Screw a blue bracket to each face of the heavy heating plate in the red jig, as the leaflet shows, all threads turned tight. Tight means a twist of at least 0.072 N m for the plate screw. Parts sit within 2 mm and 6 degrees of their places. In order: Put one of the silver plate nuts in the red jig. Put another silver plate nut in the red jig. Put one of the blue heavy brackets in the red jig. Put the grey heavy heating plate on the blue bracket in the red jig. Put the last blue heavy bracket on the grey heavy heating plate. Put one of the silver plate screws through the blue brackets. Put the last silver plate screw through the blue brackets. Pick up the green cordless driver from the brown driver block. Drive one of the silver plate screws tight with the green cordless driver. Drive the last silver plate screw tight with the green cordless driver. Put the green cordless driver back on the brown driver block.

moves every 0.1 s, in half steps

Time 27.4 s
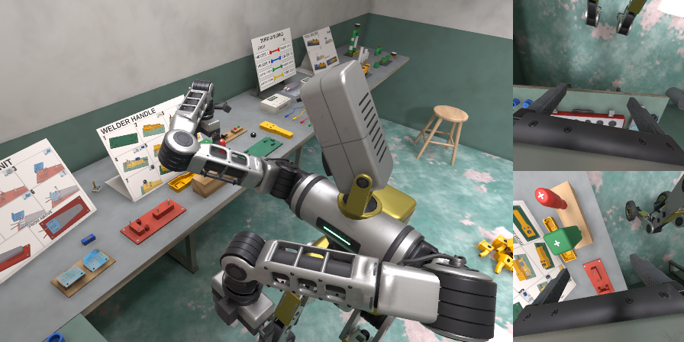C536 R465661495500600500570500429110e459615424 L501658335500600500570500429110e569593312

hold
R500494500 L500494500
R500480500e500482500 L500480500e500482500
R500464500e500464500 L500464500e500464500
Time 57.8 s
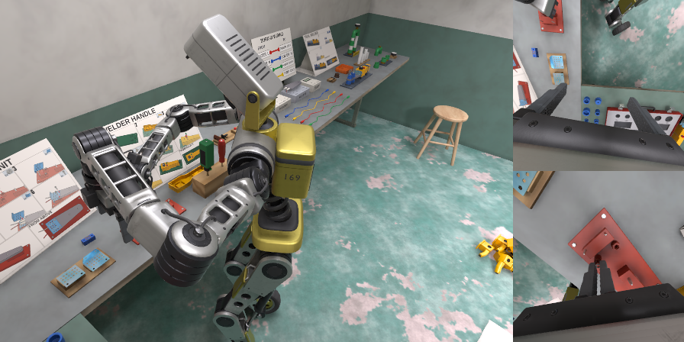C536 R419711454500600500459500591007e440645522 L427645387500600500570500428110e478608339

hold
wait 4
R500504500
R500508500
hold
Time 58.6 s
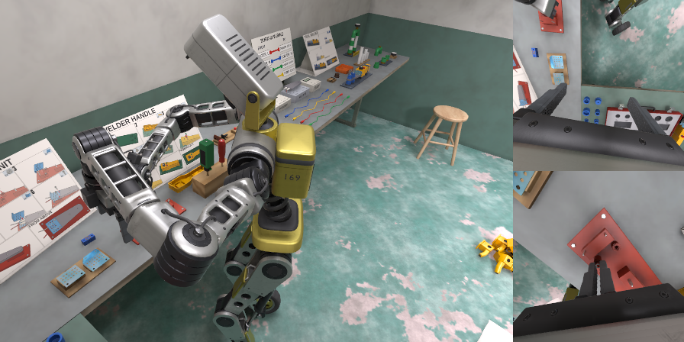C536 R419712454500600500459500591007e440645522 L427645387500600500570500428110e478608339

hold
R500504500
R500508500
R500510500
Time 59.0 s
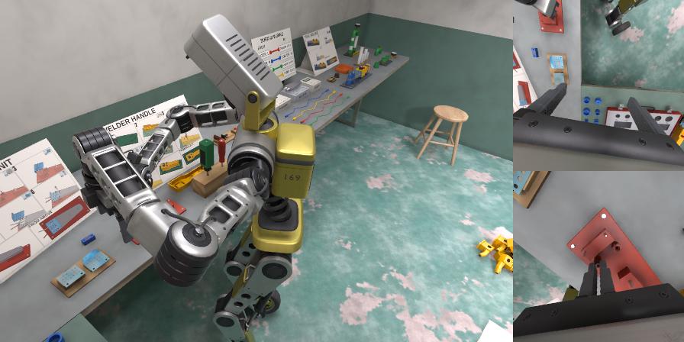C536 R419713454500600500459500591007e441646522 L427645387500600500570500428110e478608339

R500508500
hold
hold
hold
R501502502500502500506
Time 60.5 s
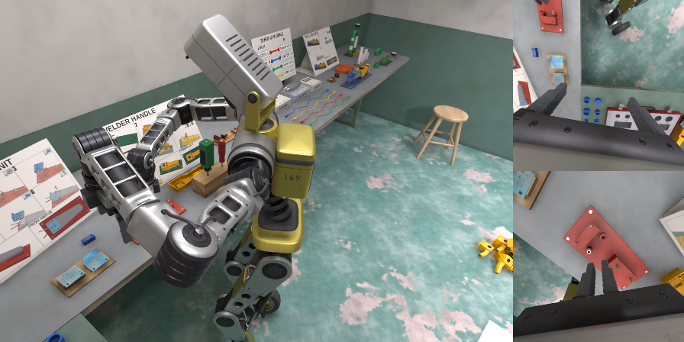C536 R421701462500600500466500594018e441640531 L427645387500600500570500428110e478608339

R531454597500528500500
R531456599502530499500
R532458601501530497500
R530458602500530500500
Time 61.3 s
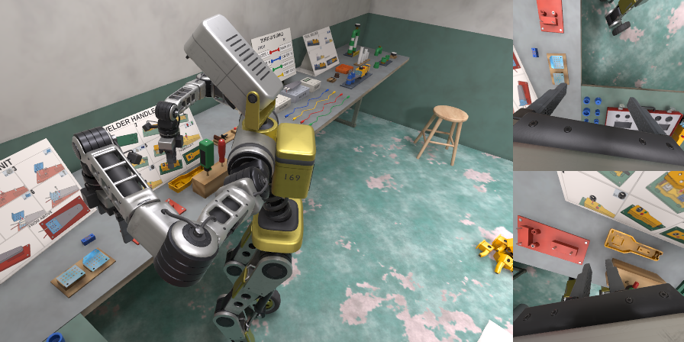C536 R435682505500600500510500600026e462630572 L427645387500600500570500428110e478608339

R528462603500536500500
R529464605499538498500
R529468605501538497500
R527470605502540499500
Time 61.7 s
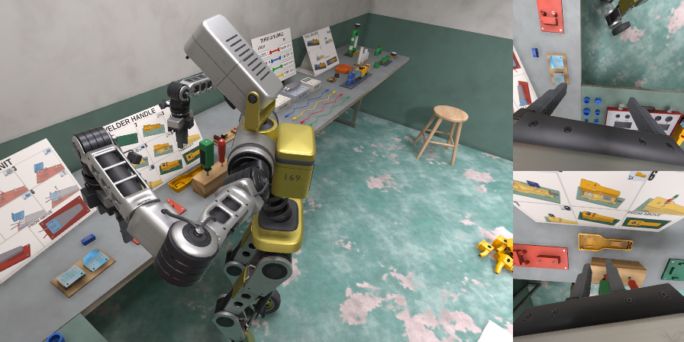C536 R441674527500600500536500593026e483627586 L427644387500600500570500428110e478608339

R525472606500542500500
R526474608500544500500
R524476609502546499500
R522478607502548499500
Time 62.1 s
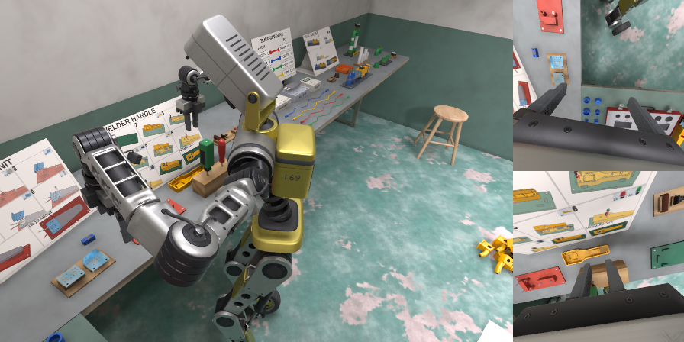C536 R446668550500600499565501576026e505627591 L427644387500600500570500428110e478608339

R522482607500548500500
R522486609500548500500
R518490611502548499500
R512498611502544499500
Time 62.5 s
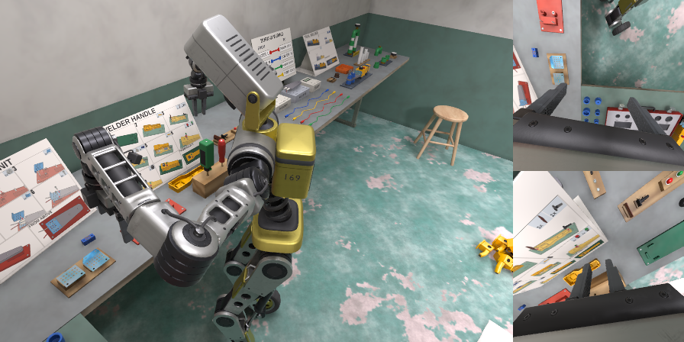C536 R451665574499600499588501548026e519628592 L427644387500600500570500428110e478608339

R505506609502538499500
R496518608502530499500
R487530607500524500500
R478546600500514500500
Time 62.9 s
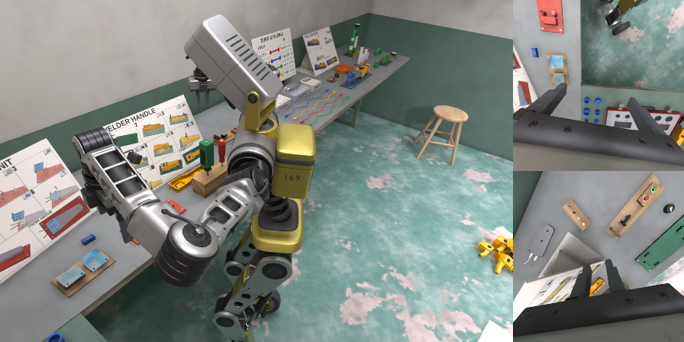C536 R451669598500600499597500525026e521628591 L427645387500600500570500428110e478608339

R471556592502506499500
R460566580
R448574567503500501500
R438580551e424508497 Le502500499
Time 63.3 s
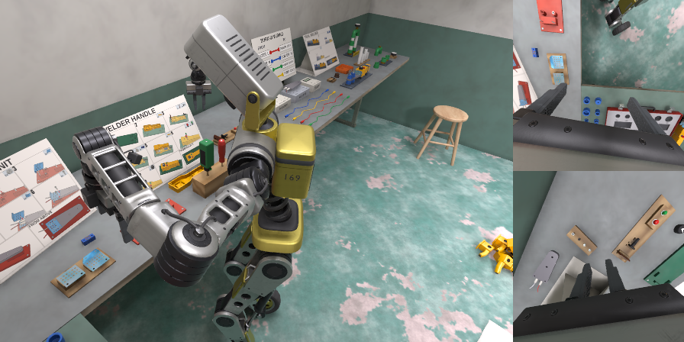C536 R443682616500600499598500522026e511629592 L427645387500600500570500428110e478608339

R431584539
R428580525
R432582513
R449570507
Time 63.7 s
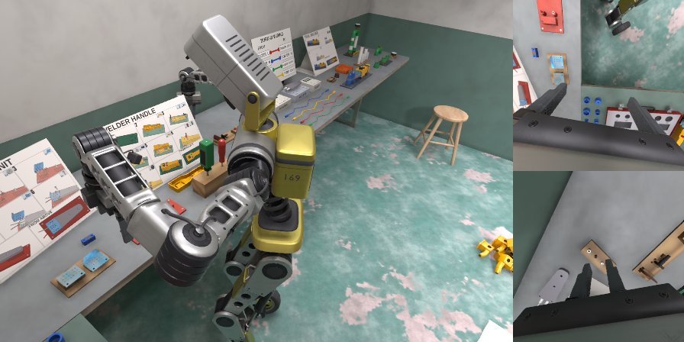C536 R429700622500600499598500522026e492633589 L427645387500600500570500428110e478608339

R468554501
R485530499
hold
hold
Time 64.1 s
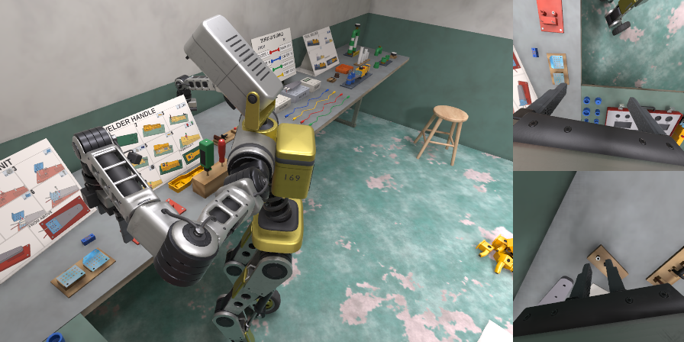C536 R425707623500600500598500522026e486637586 L427645387500600500570500428110e478608339

hold
R498500501
hold
R499508498500500500495
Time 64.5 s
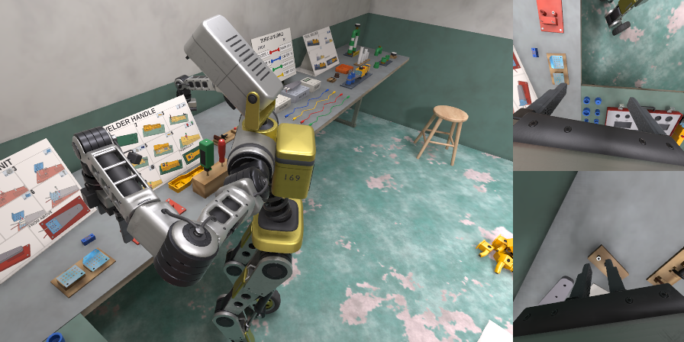C536 R425707623500600500597500522024e486637586 L427645387500600500570500428110e478608339

R500524500
R500534500500500500495
R500530500
R499522498
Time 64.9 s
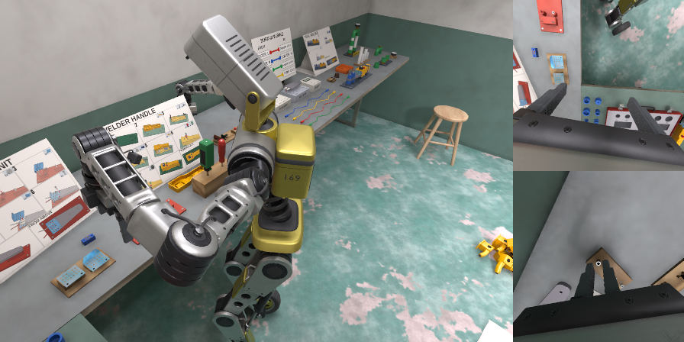C536 R425713622500600500597500522016e484639585 L427645387500600500570500428110e478608339

R498516501
R500510500
R500504500
hold
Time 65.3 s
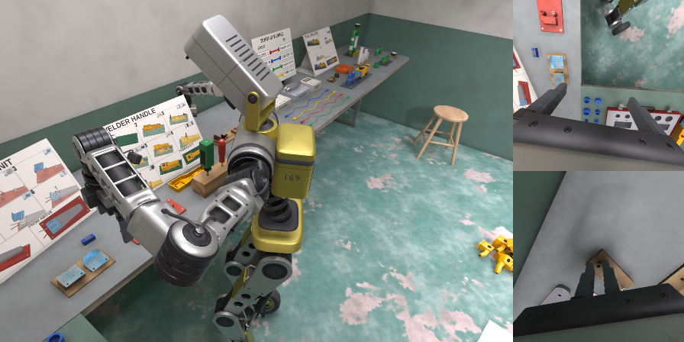C536 R425715623500600500598500522016e483640585 L427645387500600500570500428110e478608339

hold
R500500500500500500495
hold
R500500500500500500497
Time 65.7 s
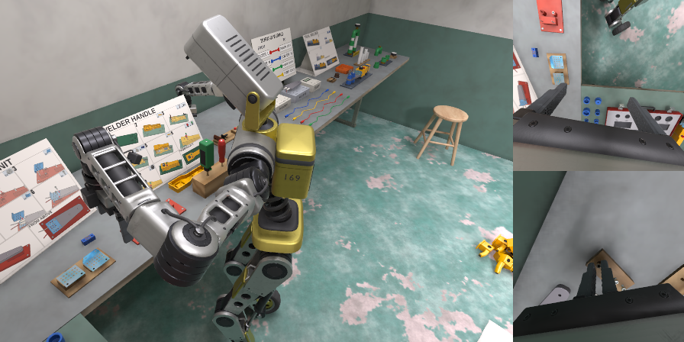C536 R425715622500600500597500522008e483640585 L427645387500600500570500428110e478608339

hold
R500500500500500500497
hold
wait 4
R502500499
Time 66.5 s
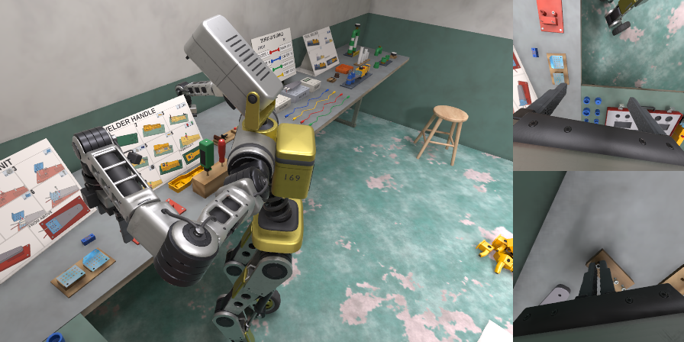C536 R425715622500600500597500522007e483640585 L427645387500600500570500428110e478608339

hold
hold
hold
R500494500
R500484500
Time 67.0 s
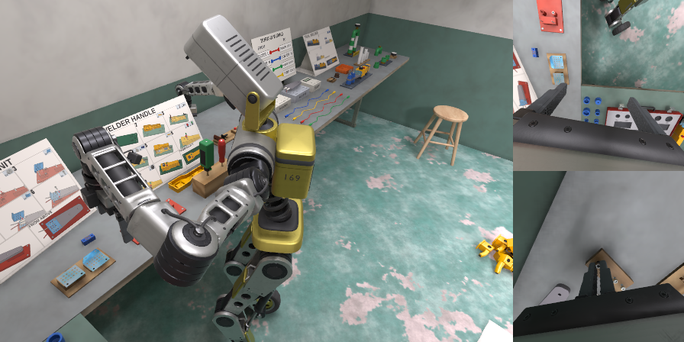C536 R425714622500600500597500522007e484640585 L427645387500600500570500428110e478608339

R504462500
R511442502
R532424505
R554416507
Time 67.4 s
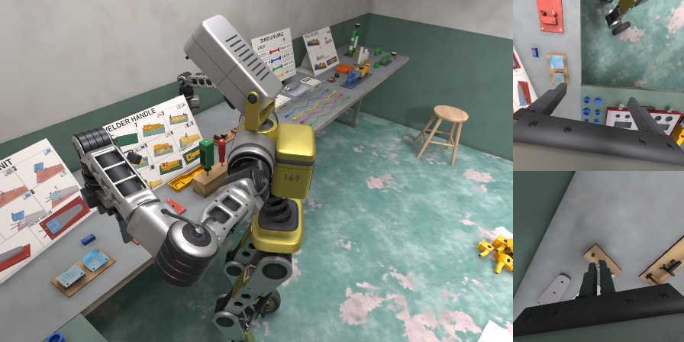C536 R430701623500600500597500522007e491635588 L427645387500600500570500428110e478608339

R571416507500496500500
R575420501499488498500
R569420484499474498500
R558420467500458500500
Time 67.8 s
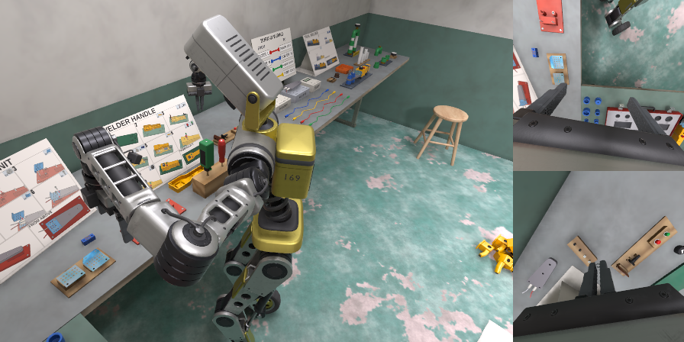C536 R445683622500600501593500536007e509629592 L427645387500600500570500428110e478608339

R540428448498442501500
R525440435497434499500
R513450420499432498500
R509460407499432498500
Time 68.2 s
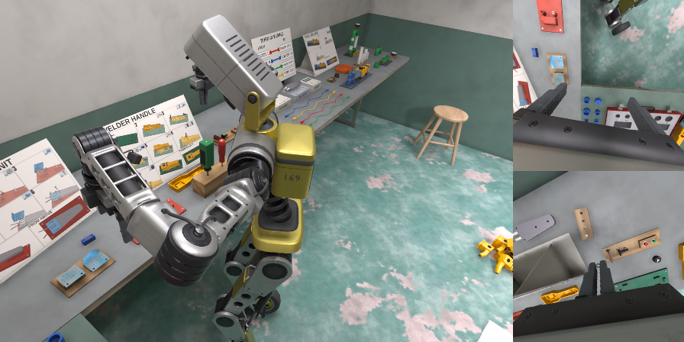C536 R450670607499600501567500574007e520628592 L427645387500600500570500428110e478608339

R505470395499438498500
R500480389497446499500
R497492386497454499500
R497502386497460499500
